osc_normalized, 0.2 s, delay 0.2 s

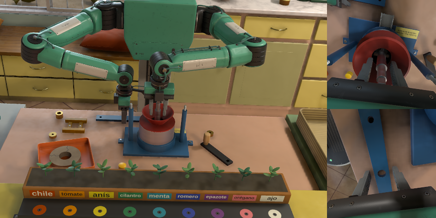R 416 -141 794, 1 0 -100, 100 0 1, 50. L 570 -5 934, -1 0 -100, 0 100 0, 40. Base. Camera 1823 -74 1791, -83 6 -56, 3 100 6

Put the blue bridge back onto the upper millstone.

[0.001, -0.003, 0.000, 0.000, 0.000, 0.000, 0.82, 0.000, 0.000, 0.000, 0.000, 0.000, 0.000, 0.27, 0.000, 0.000, 0.000]
